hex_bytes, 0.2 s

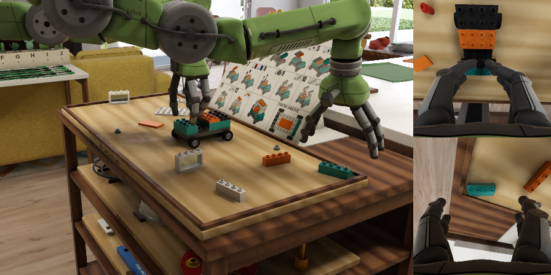R 282 317 877, 9 99 13, -81 0 59, 126, tips 18 -74 147, 18 74 146, -18 74 146, -18 -74 146. L -36 306 1040, 0 100 0, 54 0 -84, 8, tips 19 10 145, 18 -15 146, -18 -40 150, -18 39 150. Base. Camera 404, 0 34 94, 100 -1 0

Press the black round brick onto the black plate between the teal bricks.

8027FC8168008008000008008268008007D27FC8007DA7FF800827800806800818800800800FFF800800800800800800800800800800800800800800800
